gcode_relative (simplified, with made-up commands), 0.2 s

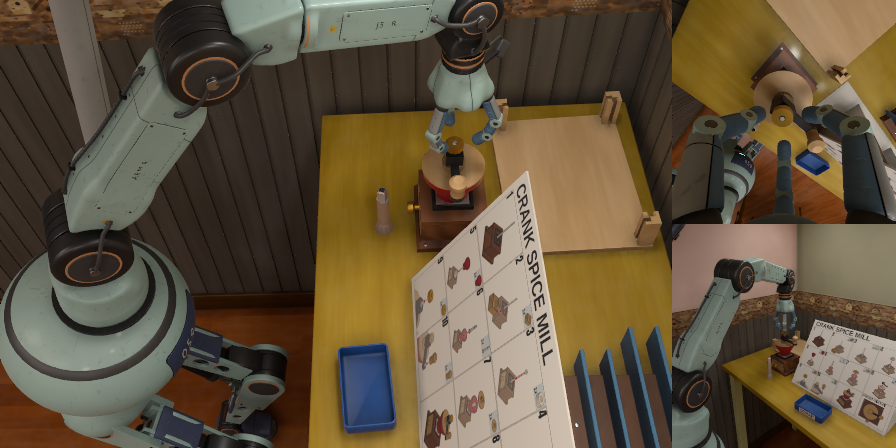R 495 230 1027, -1 0 -100, 37 -93 0, 47, tips 0 -32 147, 27 16 146, -27 16 146. Base. Camera 484 -588 1925, -14 57 -81, 99 12 -8

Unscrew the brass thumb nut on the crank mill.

G91 G1 X0.3 Y0.3 Z-9.3 A0.0 B0.3 C-18.6 S47.7
